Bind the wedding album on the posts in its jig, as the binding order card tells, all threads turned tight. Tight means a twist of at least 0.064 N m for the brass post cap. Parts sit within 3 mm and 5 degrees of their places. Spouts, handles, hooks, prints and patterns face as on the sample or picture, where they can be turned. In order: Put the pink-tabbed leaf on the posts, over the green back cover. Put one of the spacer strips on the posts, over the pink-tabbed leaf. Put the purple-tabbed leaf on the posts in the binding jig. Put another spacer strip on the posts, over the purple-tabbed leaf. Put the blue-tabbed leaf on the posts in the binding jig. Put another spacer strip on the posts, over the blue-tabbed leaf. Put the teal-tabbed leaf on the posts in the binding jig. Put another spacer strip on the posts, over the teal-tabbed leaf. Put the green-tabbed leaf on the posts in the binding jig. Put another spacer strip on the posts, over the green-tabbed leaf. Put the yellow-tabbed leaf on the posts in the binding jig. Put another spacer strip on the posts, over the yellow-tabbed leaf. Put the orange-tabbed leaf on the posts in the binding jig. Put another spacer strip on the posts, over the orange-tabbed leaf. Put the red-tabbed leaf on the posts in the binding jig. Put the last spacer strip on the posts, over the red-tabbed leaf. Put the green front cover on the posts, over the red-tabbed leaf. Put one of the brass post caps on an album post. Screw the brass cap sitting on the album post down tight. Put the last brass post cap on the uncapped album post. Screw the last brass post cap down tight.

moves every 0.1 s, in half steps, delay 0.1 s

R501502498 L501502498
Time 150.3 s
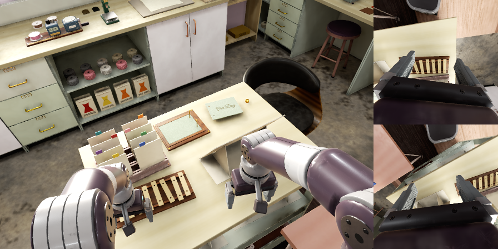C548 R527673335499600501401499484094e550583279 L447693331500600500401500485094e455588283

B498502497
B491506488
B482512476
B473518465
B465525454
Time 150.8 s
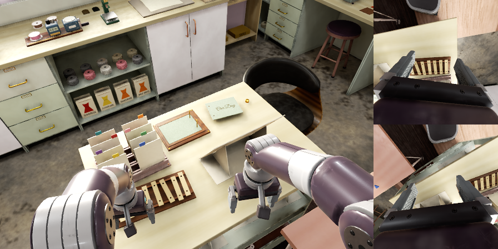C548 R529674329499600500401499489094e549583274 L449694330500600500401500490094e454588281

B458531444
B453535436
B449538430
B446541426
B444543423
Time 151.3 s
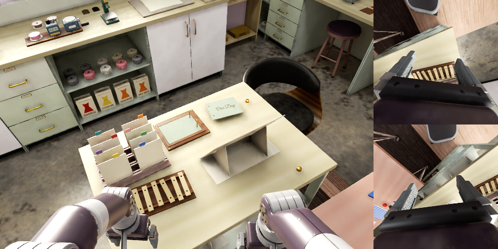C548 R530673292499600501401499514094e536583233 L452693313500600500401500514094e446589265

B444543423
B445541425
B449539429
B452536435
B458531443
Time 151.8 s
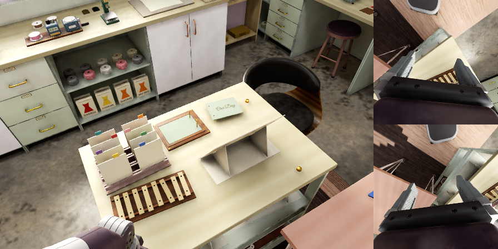C548 R524673258500600501407499537094e517583203 L453693297500600501407500538094e436589253

B465525453
B473519463
B481513475
B491506487
B497503495
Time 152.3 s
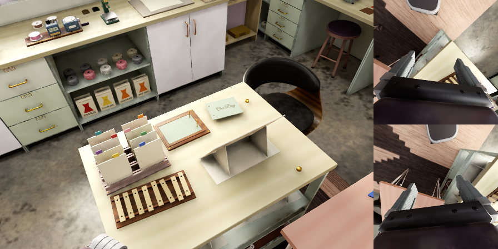C548 R515673240500600501413500550094e499583184 L451693288501600500414500550094e428589246

B500503498
B499507497
B498511495
B497514493
B496518491
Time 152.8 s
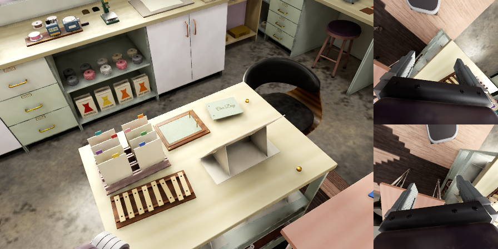C548 R514674241500600501414499551094e494583184 L450693290500600500415500552094e424588248

B495521489
B495525487
B495527485
B494531483
B493534482
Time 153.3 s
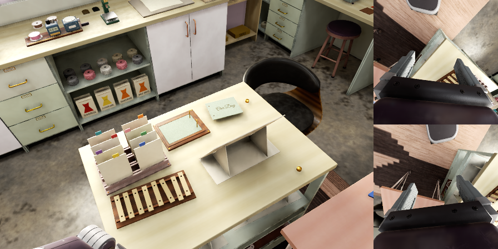C548 R505673242500600501417499555094e485583186 L443693294500600500417500556094e417589252

B492538481
B492541479
B492544477
B491547475
B490550474
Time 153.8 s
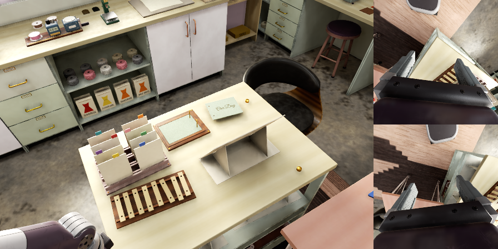C548 R488673245500600501421499561094e465583190 L431693301500600500421500562094e403589261

B490552473
B490555471
B490558470
B489561468
B489562467
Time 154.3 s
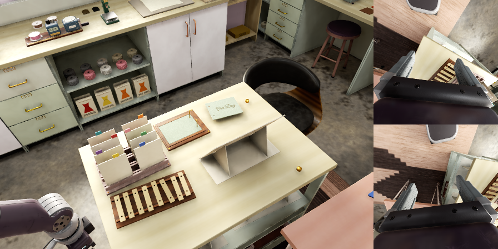C548 R467673250500600501428499569094e439583198 L416693313500600500428500570094e384589276

B488564466
B488566466
B487568464
B488569463
B487571463
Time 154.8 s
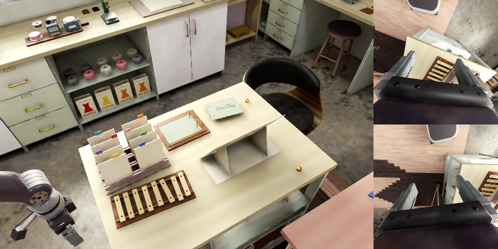C548 R442673260500600501437499578094e409583212 L399693329500600500438500578094e364589296

B487573462
B487575461
B487576460
B486576460
B486577460
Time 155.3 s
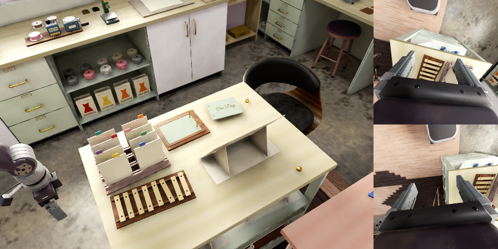C548 R417673276500600501449499586094e377583232 L384693349500600500449500586094e344589321

B486579459
B487579459
B487579459
B487578459
B486579458
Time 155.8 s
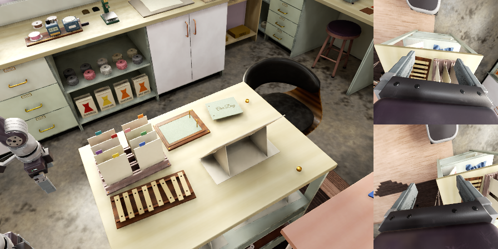C548 R390673296501600501462500592094e346582258 L369694374501600500462501593094e327588351

B486579458
B486576460
B487576460
B487575460
B486576460
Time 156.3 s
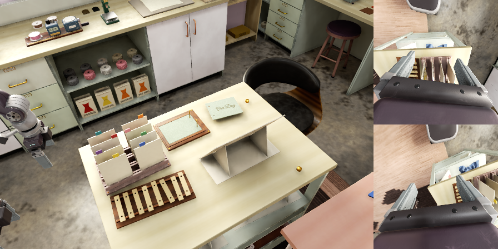C548 R371673317501600501476499597094e319582287 L361693397501600500477500597094e314588381

B486575461
B487574462
B487574462
B487571463
B488569464
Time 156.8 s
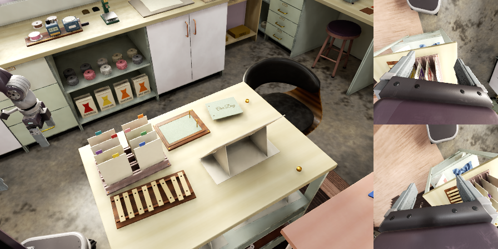C548 R351673341501600501490499600094e299583320 L353693422501600500491500600094e307588414

B489567465
B489565465
B489562467
B488561468
B488560469
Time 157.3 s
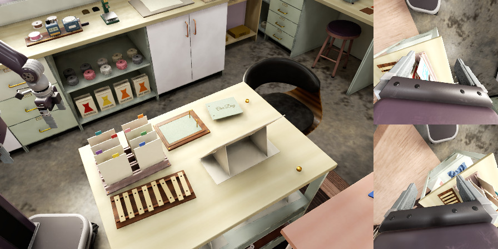C548 R342674366501600500503500600094e284582351 L354694446500600500503500600094e304588444

B489557470
B490554472
B491551473
B491549474
B491545476
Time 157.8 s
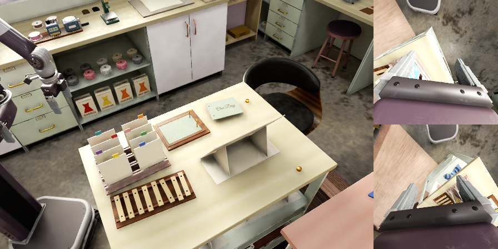C548 R334674387501600500513500599094e275582379 L354694465500600500514500599094e305588469

B491543478
B492539480
B493536481
B494533482
B495530484
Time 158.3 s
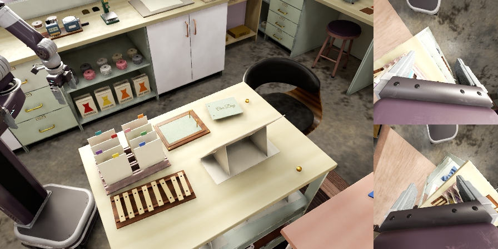C548 R329674403501600500521500598094e270582400 L355694479500600500521500598094e307588487

B495527486
B495523488
B496520490
B497516491
B497513493
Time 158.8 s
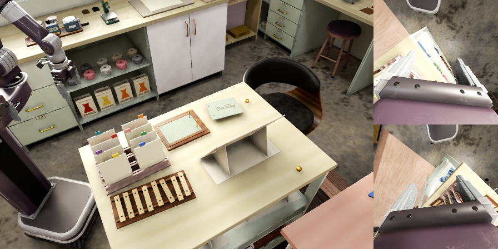C548 R328674413501600500526500597094e267582414 L357694488500600499526500597094e309588500

B498509495
B499506497
hold
B500504497
B501508493
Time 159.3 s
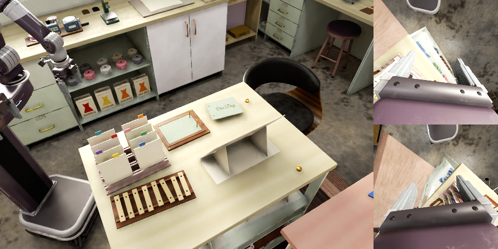C548 R327674415501600500527500596094e267582417 L358694490500600500527500596094e310588502

B503515487
B504522481
B505528476
B506534471
B507539466
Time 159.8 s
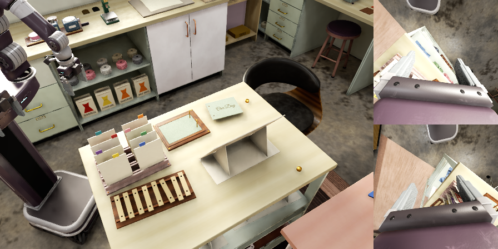C548 R328674420501600500533499594094e268582425 L364694492500600500533500594094e316588507

B508545461
B509549457
B511554453
B512558449
B513562446
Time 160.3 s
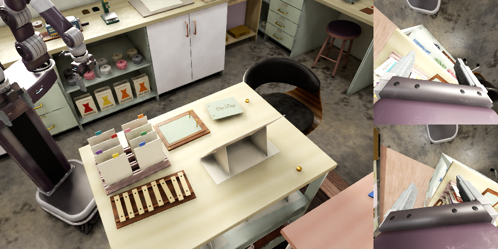C548 R332674432501600500547499588094e274582445 L378694498500600500547500588094e332588520

B514566442
B514568440
B515571438
B515572437
B516575434
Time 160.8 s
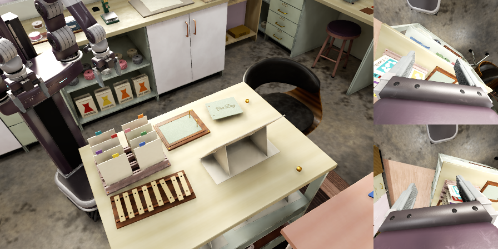C548 R342674449501600500566499575094e290582478 L403694503500600500567500574094e366588535

B516574435
B517575435
B516575435
B516575434
B516573436
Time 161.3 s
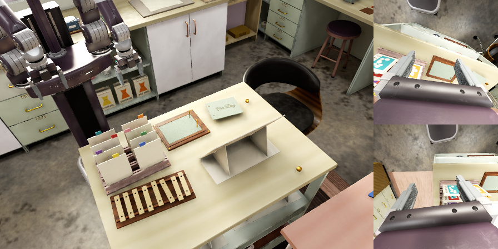C548 R355674462501600500581499559094e307582499 L426694502500600500581500558094e393588541

B515571438
B514568440
B514565443
B513563445
B512558449
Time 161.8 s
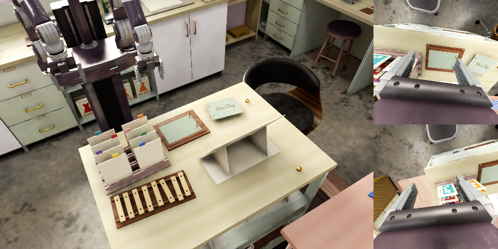C548 R371674473501600500592499540094e333582520 L448694496500600499592500539094e425588541

B511555452
B510551456
B508545460
B508540464
B507534470
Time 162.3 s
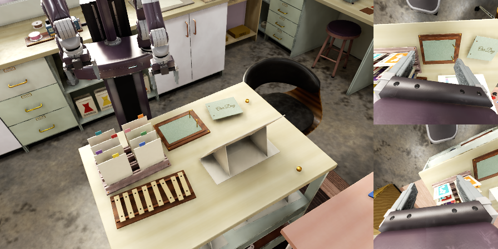C548 R384674478500600500597500524094e354582531 L464694488500600500597501524094e449588537

B505529475
B503523480
B503517486
B502511491
hold
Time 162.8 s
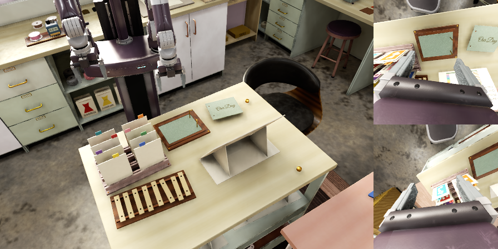C548 R390674480500600499599500517094e367582535 L471694484500600500599500516094e462588532

hold
hold
hold
hold
hold
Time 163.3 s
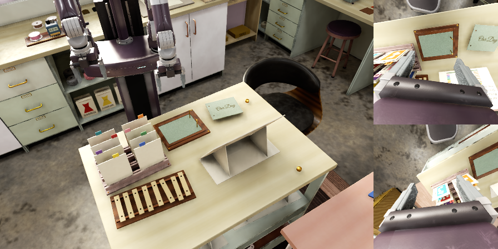C548 R390674480501600500599499517094e367582535 L470694484500600500599500516094e462588532

hold
hold
hold
R499504502 L499502502
R499516502e500518500 L499516502e500518500
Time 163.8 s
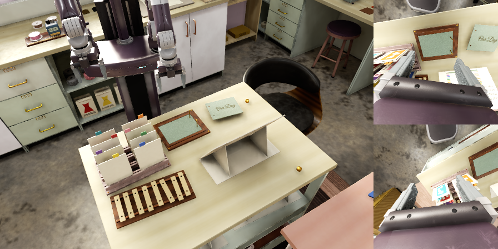C548 R390674480501600500599499517094e367582535 L470694484500600500599500516094e462588532

R499534502e500536500 L499534502e500536500
R499546502e500546500 L499546502e500546500
R499550502e502544496 L500550500e502546496
R499548502e502544496 L499550502e501546494
R499540502e500544500 L499540502e499542502
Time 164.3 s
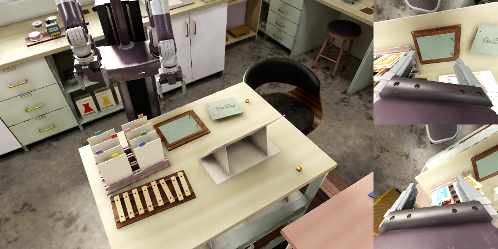C548 R390685480501600500599499517094e367591535 L470705484500600500599500516094e462597532

R499524502e497538507 L499522502e498534510
hold
hold
hold
hold
